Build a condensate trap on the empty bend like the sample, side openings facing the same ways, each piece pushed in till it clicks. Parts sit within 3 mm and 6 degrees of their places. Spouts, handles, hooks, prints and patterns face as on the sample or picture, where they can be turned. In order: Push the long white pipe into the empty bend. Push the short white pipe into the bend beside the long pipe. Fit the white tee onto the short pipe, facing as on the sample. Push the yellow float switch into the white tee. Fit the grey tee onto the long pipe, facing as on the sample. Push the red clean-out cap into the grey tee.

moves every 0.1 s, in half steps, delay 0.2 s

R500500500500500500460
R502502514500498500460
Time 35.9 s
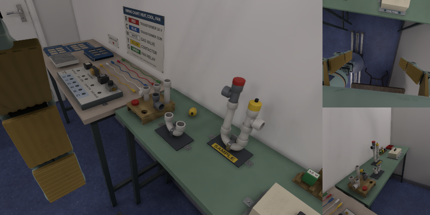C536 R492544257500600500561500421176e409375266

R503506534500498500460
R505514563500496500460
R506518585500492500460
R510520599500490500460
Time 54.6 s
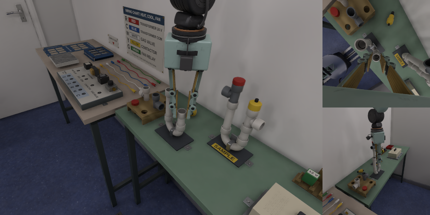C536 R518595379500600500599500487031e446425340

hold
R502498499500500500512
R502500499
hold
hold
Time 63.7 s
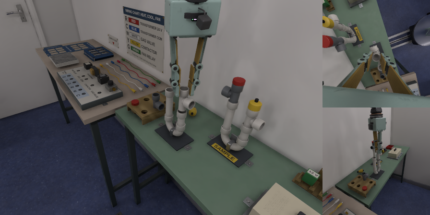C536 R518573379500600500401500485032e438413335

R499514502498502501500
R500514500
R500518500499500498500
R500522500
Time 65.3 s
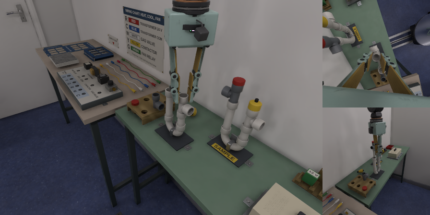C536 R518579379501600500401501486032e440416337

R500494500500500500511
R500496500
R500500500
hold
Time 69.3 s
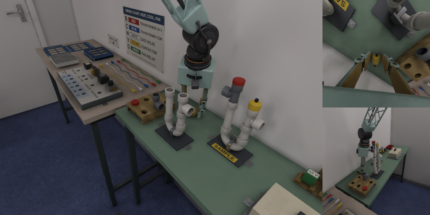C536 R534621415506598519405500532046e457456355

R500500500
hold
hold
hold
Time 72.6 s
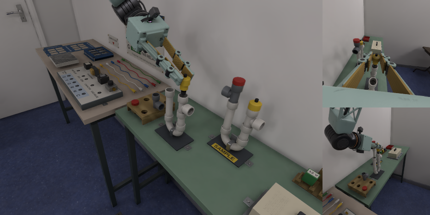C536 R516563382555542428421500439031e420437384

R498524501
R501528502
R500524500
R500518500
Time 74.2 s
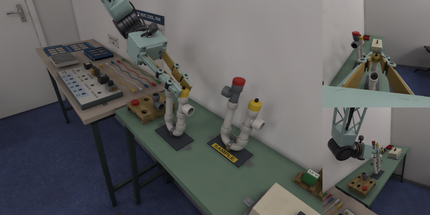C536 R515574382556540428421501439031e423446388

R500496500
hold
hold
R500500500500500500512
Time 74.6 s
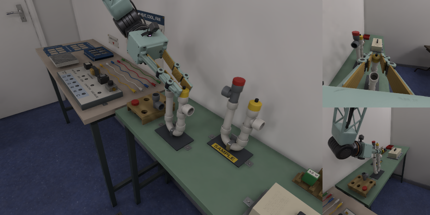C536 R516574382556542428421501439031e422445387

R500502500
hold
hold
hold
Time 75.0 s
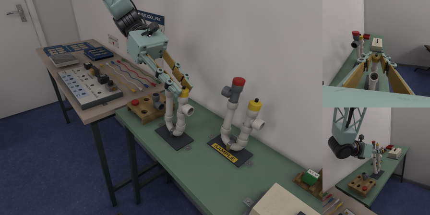C536 R516574382556542428421501439043e422445387

hold
hold
R489492513
R475484532504502501512
R462478552522506506500
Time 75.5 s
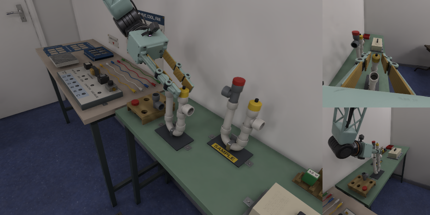C536 R515573383555542428421501439043e422444387

R457482563543510513500
R456494566555514518500
R460510567560518521500
R467524563560520523500
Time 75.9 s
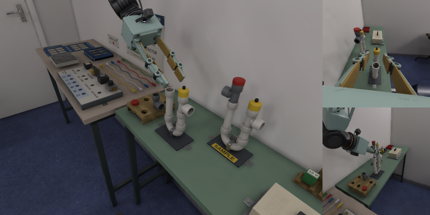C536 R506570396547563439417510446055e415431383

R472532559559522526500
R478542556560522529500
R479550553558524532500
R481552546554524531500
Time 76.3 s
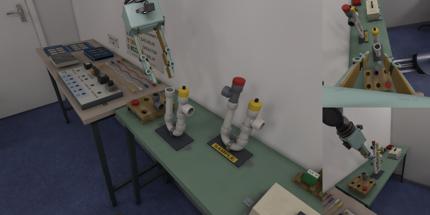C536 R499577409527589464407514465055e417422374

R483558546550522530500
R488556532540518524500
R495552520529512517500
R498540509520506511500
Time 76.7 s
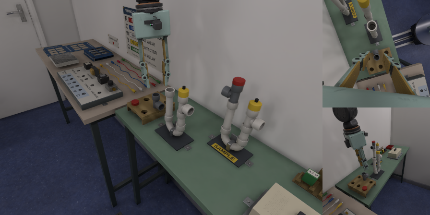C536 R495589418505600492401504484055e427424366

R500524500
R499510498
R500504500
hold
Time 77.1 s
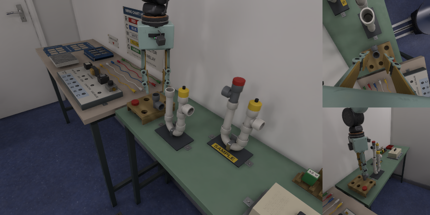C536 R495595419500600500401500487055e431427364

hold
R500512500
R500524500
R500532500
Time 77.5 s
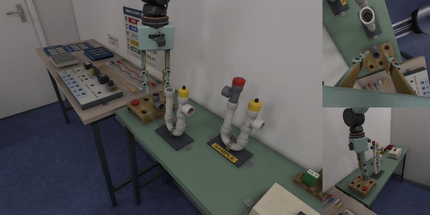C536 R495596419500600500401500487055e432428364

R500530500
R500524500
R500518500
hold
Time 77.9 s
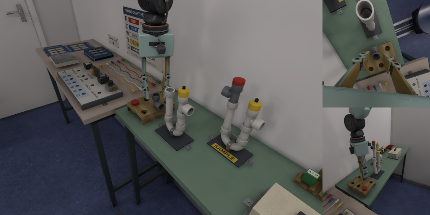C536 R495602419500600500401500487055e434432366

hold
hold
R500500500500500500464
hold
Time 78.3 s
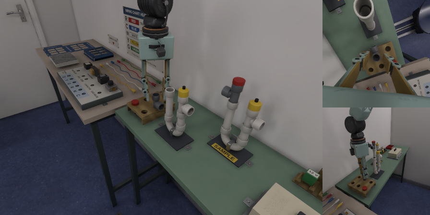C536 R495603419500600500401500487055e434432366

hold
hold
hold
hold
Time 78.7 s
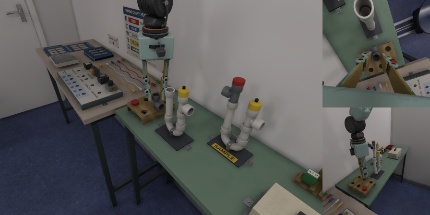C536 R495603419500600500401500487033e434432366

hold
hold
hold
hold
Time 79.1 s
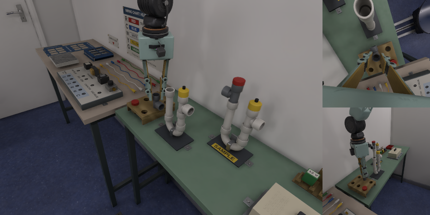C536 R495603419500600500401500487032e434432366

R500480500
R500456500500496500500
R500440500500476500500
R500438500498456501500
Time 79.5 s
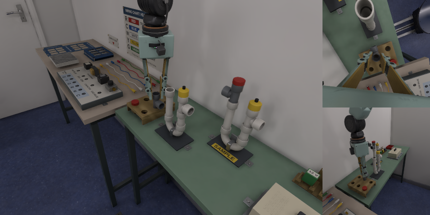C536 R495599419500600501401500486032e432429365

R501444498498442501500
R501448496498436501500
R503456495498436501500
R503458495501436502500
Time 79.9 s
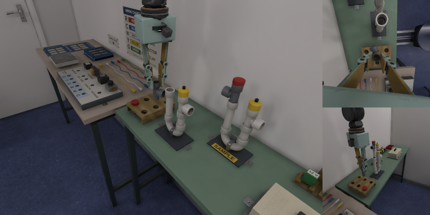C536 R495586419501600500416501447032e429421361

R504460493501436502500
R504462493500436500500
R504462493500436500500
R506464490498436501500
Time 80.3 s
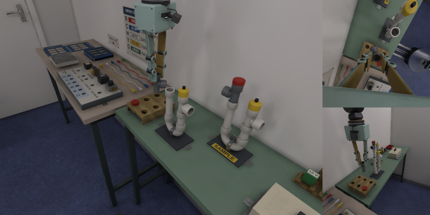C536 R496577417500600501451501413032e426416358

R507468488498436501500
R507468486500436500500
R506468484500436500500
R508468483500436500500
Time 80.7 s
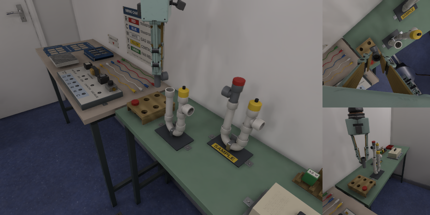C536 R497569415500600501500501400032e425412355

R510472483498436501500
R511472478498436501500
R510474477499436498500
R512476474499436498500
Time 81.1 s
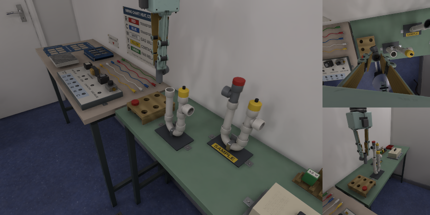C536 R499563411500600501548501412032e424409351

R513478472498436501500
R514480469498436501500
R516480469500436500500
R518482466500436500500
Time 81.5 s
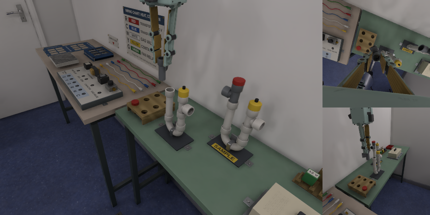C536 R502558404500600500584500446032e424405346

R518486460498436501500
R520492457498438499500
R517508464499446498500
R513524472500456500500
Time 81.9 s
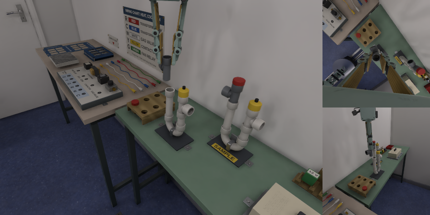C536 R506554396500600501600500492032e425403341

R507528486498476501500
R501520496498492499500
hold
R500502500
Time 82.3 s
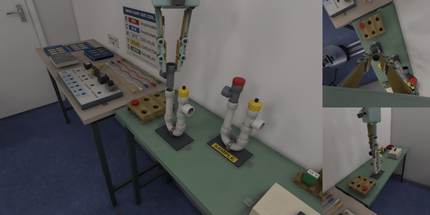C536 R508559392500600500599500513032e428405340

hold
hold
R500506500
R500510500
R501514502
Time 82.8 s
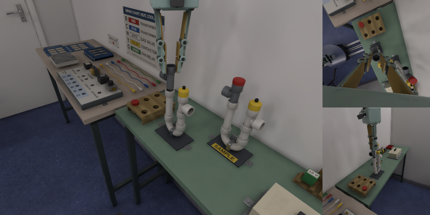C536 R508560392500600500599500513032e428405340

R500514500
R500518500
R500522500
R500526500
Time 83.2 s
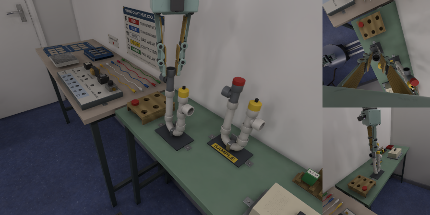C536 R508563392500600500599500513032e429407341

R500528500
R500530500
R500538500
R500540500
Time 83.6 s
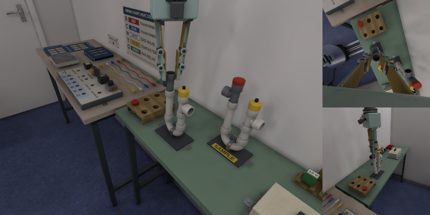C536 R508566392500600500599500513032e430408342

hold
hold
R500518500
R500500500
R500496500
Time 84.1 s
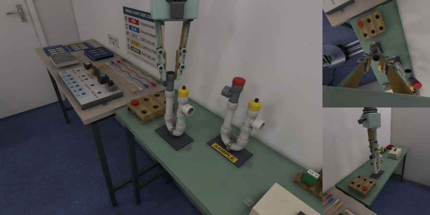C536 R508566392500600500599500513032e430408341

hold
hold
R500498500500500500511
R500500500
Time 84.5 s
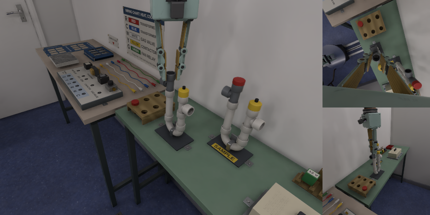C536 R508566392500600500599500513032e430408341

hold
hold
hold
hold
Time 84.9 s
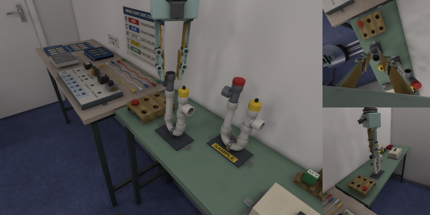C536 R508566392500600500599500513043e430408341

hold
R500480500
R497458503500500500512
R476448519
R455456541
R435480559
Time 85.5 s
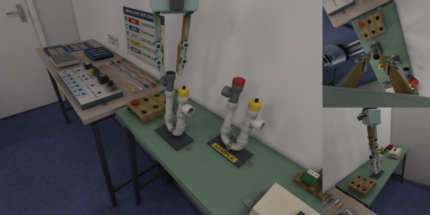C536 R506558394500600500599500513045e426404340

R428504565
R427524567
R426534565
R433548559
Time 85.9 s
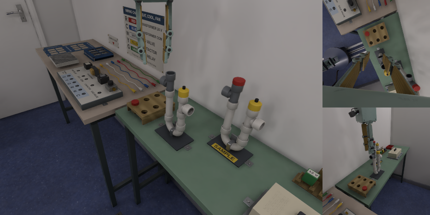C536 R491558408501600500599499513055e417402348

R440562554
R452576544
R460588536
R472594526
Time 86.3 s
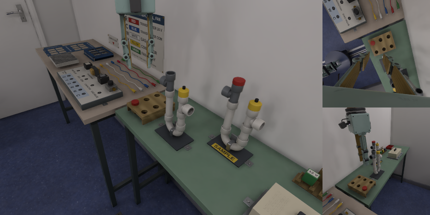C536 R477571420501600499599499513055e414407359

R480598518
R487598512
R492594508
R495578503
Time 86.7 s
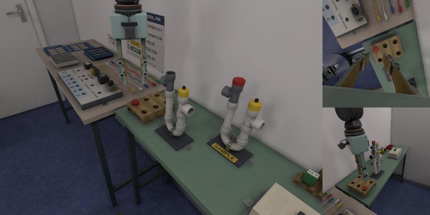C536 R472593424500600499599500513055e419419369

R498556501
R500534500
R502520499
R499508498
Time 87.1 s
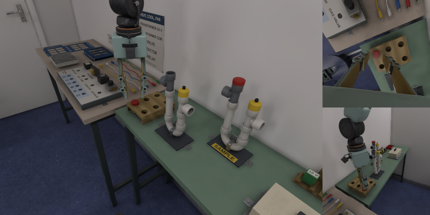C536 R471606425500600499599500513055e422427374

hold
R500500500
hold
R500502500
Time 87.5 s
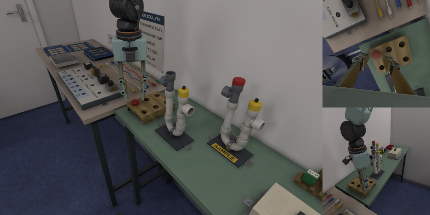C536 R471607425500600500599500513055e423428374

R501514502
R501528502
R500532500
R499524498
R500512500
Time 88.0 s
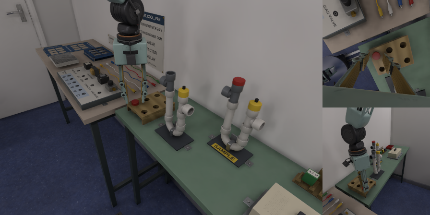C536 R471612425500600500599500513055e424431375

hold
R500502500500500500490
R500502500500500500464
hold
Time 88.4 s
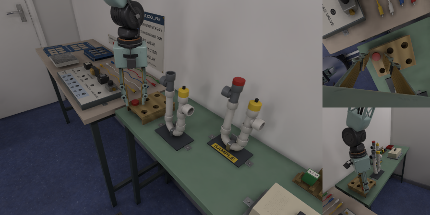C536 R472614425500600500599500513055e425432376

hold
hold
hold
hold
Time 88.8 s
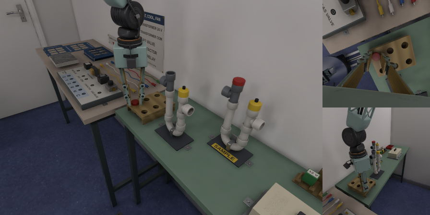C536 R471614425500600500599500513033e425432376

hold
hold
hold
R500478500
R500452500500502500500
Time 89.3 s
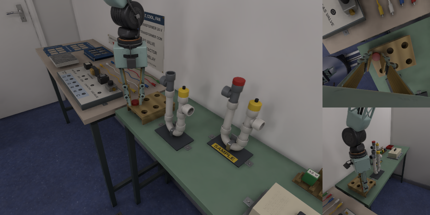C536 R471614425500600500599500513032e425432376

R499424498500504500500
R503408497500504500500
R509396494499506502500
R511394489499508502500
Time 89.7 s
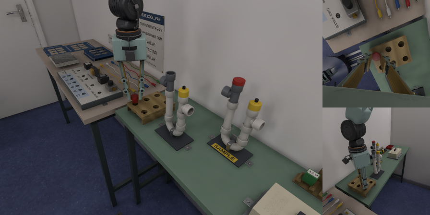C536 R471602425501600501599499511032e420422370

R519398485499510502500
R525400479499510502500
R535406470499510502500
R543412461499512502500
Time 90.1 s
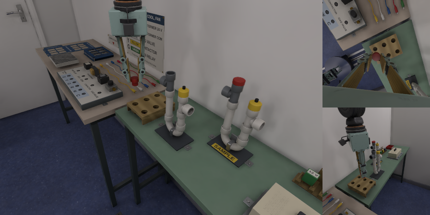C536 R475578422501600501600499505032e415408361

R553422452498512501500
R562434444498510501500
R568448438498510501500
R574456435498510501500
